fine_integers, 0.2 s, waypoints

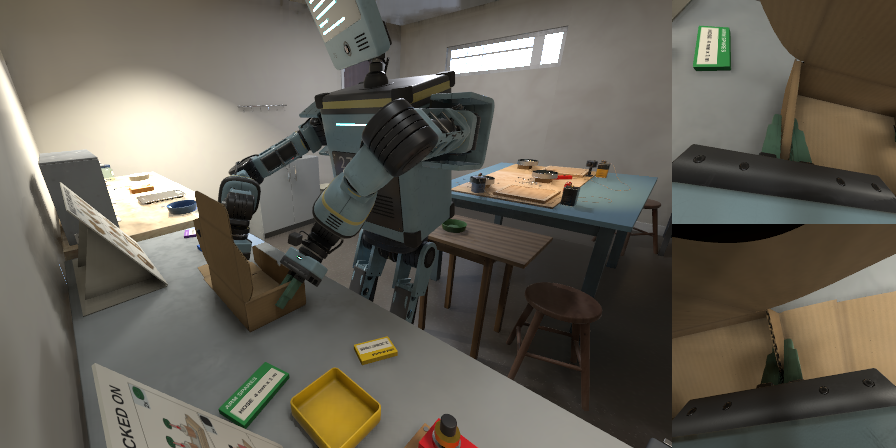R 502 -126 17, 30 -1 -96, -3 -100 0, 3. L 478 100 42, 75 -3 -66, -3 -100 0, 9. Base. Camera 771 636 455, -62 -70 -36, -74 67 -4
50245,-12560,1717,31017,-531,4689,279,47845,9962,4195,28503,-480,12809,922,0,0,0

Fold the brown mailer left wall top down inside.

50153,-12725,131,31000,-305,4514,413,48377,10108,2761,29561,-379,10309,704,5,-9,-5
